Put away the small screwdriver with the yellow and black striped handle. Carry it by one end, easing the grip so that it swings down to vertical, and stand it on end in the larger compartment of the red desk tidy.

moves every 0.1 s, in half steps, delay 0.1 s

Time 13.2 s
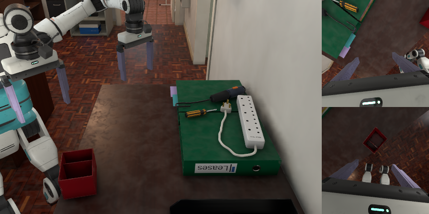C533 R416612414500600500430500429128e348556385 L477622495500600500430500429128e434563556

hold
R500504500 L500504500
R500518500e500518500 L500518500e500518500
R500534500e500536500 L500536500e500536500
R500546500e499546498 L500548500e500546500
R500552500e501546497 L500552500e501548502
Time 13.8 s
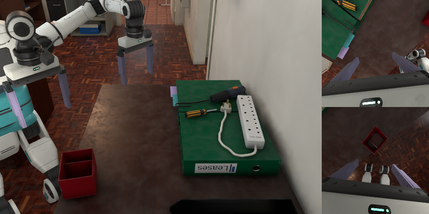C533 R416617414500600500430500429128e348560385 L477628495500600500430500429128e434567556

R499550498e501544497 L500548500e501544502
R500542500e500540500 L500540500e500540500
R500538500e501540502 L500536500e500540500
R500534500e499538503 L500534500e499538498
R500524500e500532504 L500526500e499532498
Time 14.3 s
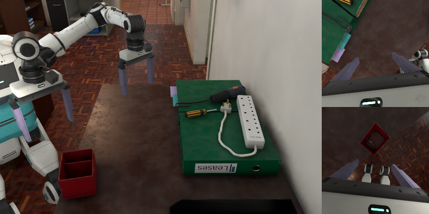C533 R416630414500600500430500429128e348572384 L477640495500600500430500429128e434579557

hold
hold
R500500500
hold
hold
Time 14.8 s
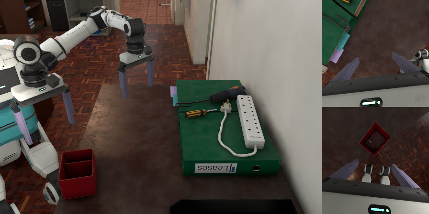C533 R416632414500600500430500429128e348576385 L477642495500600500430500429128e434583556

R485500491 L514500496500494496487
R468500480 L530498491498488489475
R452500468 L545496486497482483500
R441500461 L558494483494476478462
R435500456 L572494479492474476500
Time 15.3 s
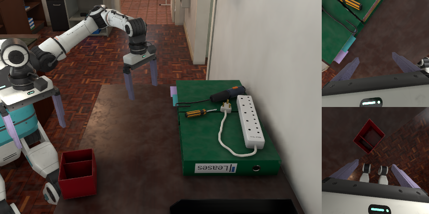C533 R408632409500600500430500429128e342575379 L484641493509600499438505422122e435581555

R432500455 L578494478494474475466
R432500455 L581492478494474475500
R433500457e435500463 L581490478494474475487
R434500458e433500468 L582492477494474475500
R439500458e437506471 L581492478494474475487
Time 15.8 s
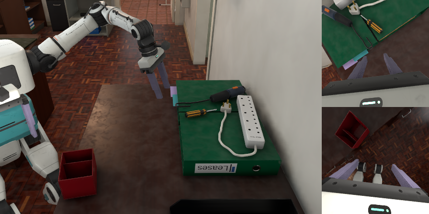C533 R392632398501600500430501429128e324576365 L504640488529596498459511410064e437576547

R450500465e450508477 L581490478494474475500
R465500477e465504486 L581490478491472475488
R481500488 L582490480491472475500
L580490481494474475491
L580490481494474475500
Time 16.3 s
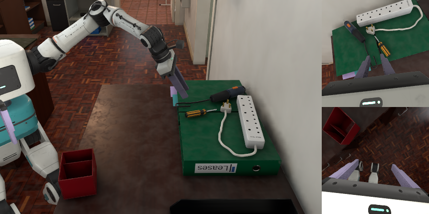C533 R380632390500600500430500429128e312577360 L528637482551586504489511401031e440572534

L580492481494474475500
L578498482494474475500
L577506483494474475500
L566518489493474474500e525536445
L553528495494474475500
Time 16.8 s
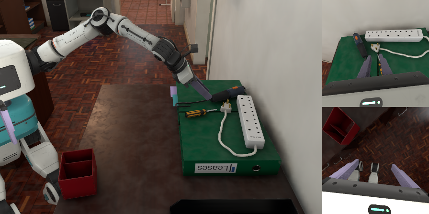C533 R380632390500600500430500429128e312577360 L549637477566573515516506401030e446574515

L536530501495480480500
L518524503498486485500
L507512503499492491500e504512495
hold
L501502502
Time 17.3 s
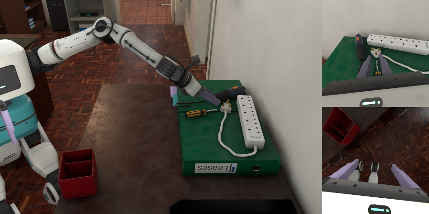C533 R380632390500600500430500429128e312577360 L555643477573564523530500405030e449581507

L500500500
L500502500
L504516502
L508530502
L511540503
L510538501
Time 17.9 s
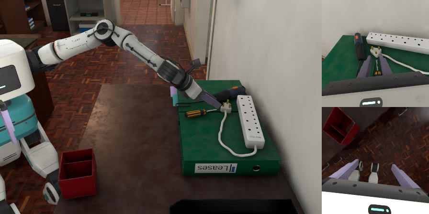C533 R380632390500600500430500429128e312577360 L556646478573564523530500405030e450584506

L508532502
L506522501
L503512501
hold
hold
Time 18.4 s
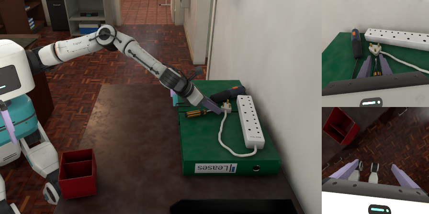C533 R380632390500600500430500429128e312577360 L558654478573564523530500405030e451588505

L500500500498500501470
hold
hold
hold
hold
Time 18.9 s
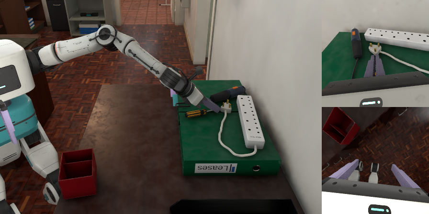C533 R380632390500600500430500429128e312577360 L558654478573565523530500405004e451588505

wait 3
L495482496500506500500
L488462491500514500500
R500500500 L473440484500522500500
L461430475500528500500
L444434462500530500500
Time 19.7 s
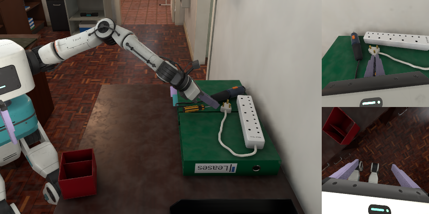C533 R380632390500600500430500429128e312577360 L555646476575564516521500402004e449582511

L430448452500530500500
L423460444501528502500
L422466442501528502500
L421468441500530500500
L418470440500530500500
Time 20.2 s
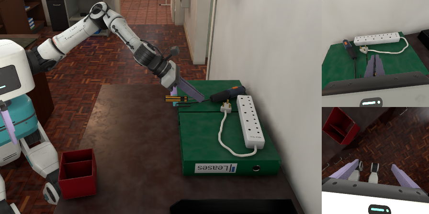C533 R380632390500600500430500429128e312577360 L537632462577564494493500400004e442571526

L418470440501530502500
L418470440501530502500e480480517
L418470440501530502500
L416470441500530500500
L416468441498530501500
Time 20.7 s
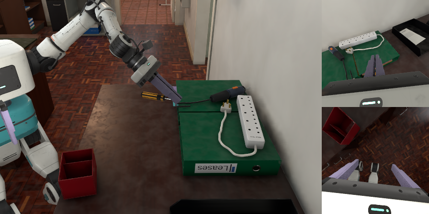C533 R380632390500600500430500429128e312577360 L514623446572564473465501406004e437566532

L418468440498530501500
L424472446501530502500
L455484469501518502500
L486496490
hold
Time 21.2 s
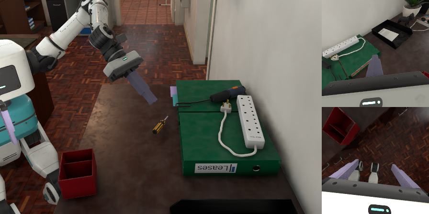C533 R380632390500600500430500429128e312577360 L495616432563564456443500418000e434563534

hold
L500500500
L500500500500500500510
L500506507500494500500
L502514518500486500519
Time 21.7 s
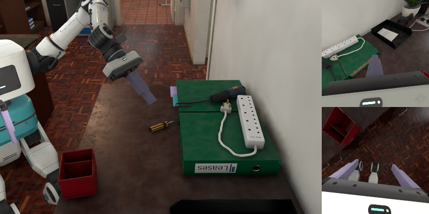C533 R380632390500600500430500429128e312577360 L495616432563564456443500418000e434563534

L503526528500474500500
L504536537500466500509e507502484
L505542546500464500500e514510484
L505550553500462500509e515512486
L501552556500462500500e516512483
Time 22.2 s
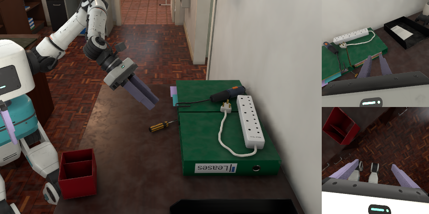C533 R380632390500600500430500429128e312577360 L496625442572564475468500405037e435563531

L501552556500462500505e523522484
L503552557500462500500e521522480
L500554557500462500500e515514474
L499554555500462500500e520522476
L500554554501462502500e525530475
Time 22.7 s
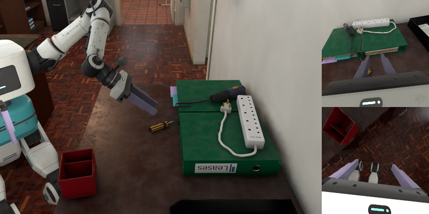C533 R380632390500600500430500429128e312577360 L496639457577564502503500400042e440568526

L504558552501462502500e523526469
L505558546500462500500
L503556538500462500500
L505552530500464500500
L505540520500470500500
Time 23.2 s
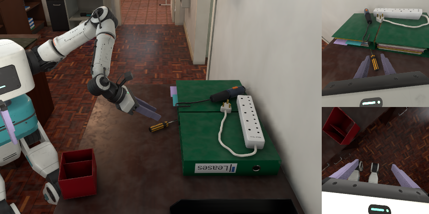C533 R380632390500600500430500429128e312577360 L497655470571564529539500408042e446574517

L503530512500478500500
L501516506500486500500
hold
L500500500
hold
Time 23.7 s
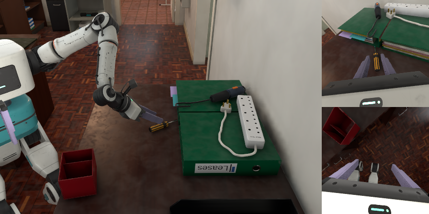C533 R380632390500600500430500429128e312577360 L497660472566564540552500415042e447578509

hold
L503512501
L507528503
L510538505
L511540507
L508532505
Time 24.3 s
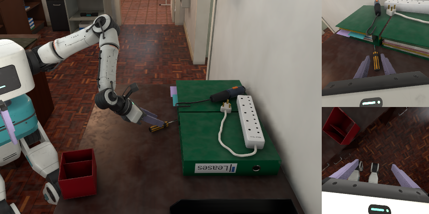C533 R380632390500600500430500429128e312577360 L499665473566564540552500414042e449580508

L507524503
L504514502
L501506502499500503500
hold
L500500500500500500460
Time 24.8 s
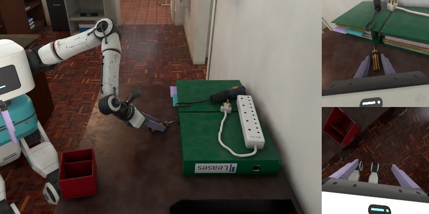C533 R380632390500600500430500429128e312577360 L500671474565565540552500414042e450583507

L500500500500500500460
L500500500500500500460
hold
hold
L500500500500500500477
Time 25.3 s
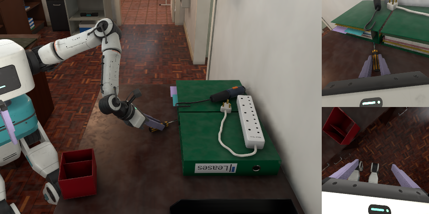C533 R380632390500600500430500429128e312577360 L500671474565565540552500414020e450583507

L499500498
L488496491500508500500
L473494479500520500500
L462494472500524500500
L457498468500524500500
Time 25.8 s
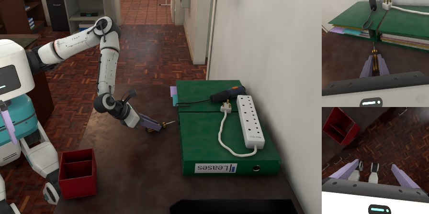C533 R380632390500600500430500429128e312577360 L496670471569565533543500410020e449582508

L458502467500524500500
L464506473500524500515
L478506483500516500500
hold
hold
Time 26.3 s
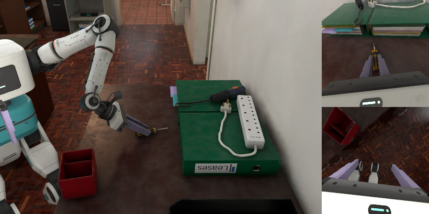C533 R380632390500600500430500429128e312577360 L488671464574564520526500403023e448580508

L500500500
hold
hold
L517492504
L537484510500500500495
L560478517
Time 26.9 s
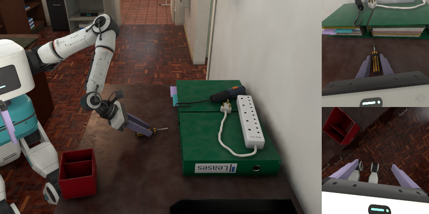C533 R380632390500600500430500429128e312577360 L490670465574565520526500403035e448579509

L576476521
L571480520
L557488516
L534492509
hold
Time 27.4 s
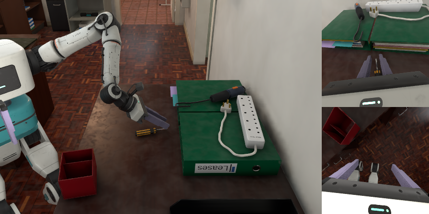C533 R380632390500600500430500429128e312577360 L507665470573565520526500403030e448580518

hold
hold
L504516500
L507530500
L508532502502502499500
L506526501
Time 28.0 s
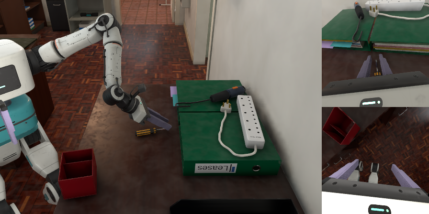C533 R380632390500600500430500429128e312577360 L508668470574565520526500403030e449581517

L503514501
hold
hold
L502504499500500500470
hold
hold
